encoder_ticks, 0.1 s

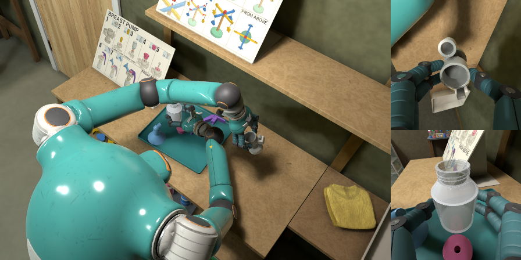R joints 49 4 -34 69 -100 43 -148, 502 204 83, 17 94 -31, 98 -18 0, 55, tips 0 -37 145, 12 36 147, -12 35 146. L joints 87 11 -44 91 -125 100 84, 465 -147 264, 33 -30 -90, 94 10 31, 35, tips 0 26 145, 12 -26 146, -12 -26 146. Torso joints 475. Base. Camera -213 -392 1176, 51 35 -79, 62 -78 6
2601,2098,1661,2837,910,2534,360,55,0,-37,145,12,36,147,-12,35,146,3036,2177,1547,3084,622,3181,3007,35,0,26,145,12,-26,146,-12,-26,146,475,0,0,2048

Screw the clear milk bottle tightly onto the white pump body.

2532,2186,1663,3006,876,2562,448,40,0,-11,138,12,13,142,-12,13,141,3015,2201,1546,3163,566,3151,3043,20,0,4,136,12,-7,140,-12,-7,140,475,0,0,2048
